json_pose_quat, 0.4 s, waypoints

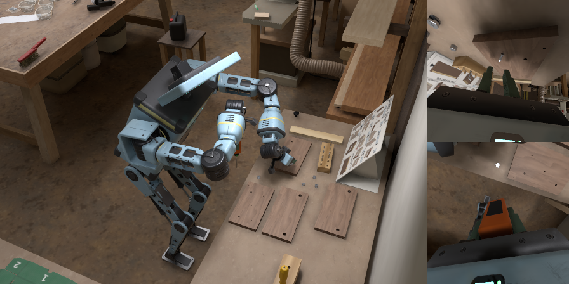R 350 24 1004, 1 0 -100, 50 -87 0, 42. L 575 180 843, 33 63 -71, -89 47 0, 24. Base. Camera 910 -1261 2312, -34 65 -68, 91 42 -5
{"right": {"position": [0.350, 0.024, 1.004], "rotation": [0.001, -0.966, -0.259, -0.004], "gripper": 0.042}, "left": {"position": [0.575, 0.180, 0.843], "rotation": [0.329, -0.478, 0.790, 0.196], "gripper": 0.024}, "base": [0.000, 0.000, 0.000]}

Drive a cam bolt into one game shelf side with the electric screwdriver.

{"right": {"position": [0.350, 0.024, 1.005], "gripper": 0.032}, "left": {"position": [0.575, 0.181, 0.839], "rotation": [0.329, -0.478, 0.791, 0.196]}}
